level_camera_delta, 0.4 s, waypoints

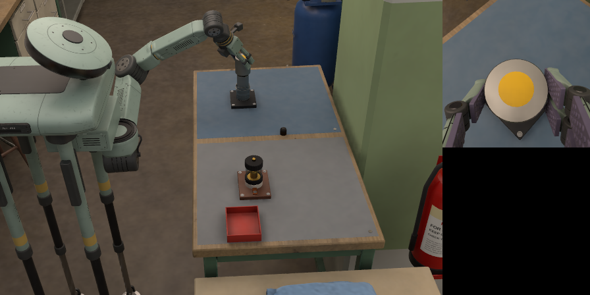R 47 1011 1869, 41 81 42, 72 0 -70, 59. Base. Camera 1196, -2 61 79, 100 3 0

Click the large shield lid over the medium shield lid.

R499546500500500500489 B500500500
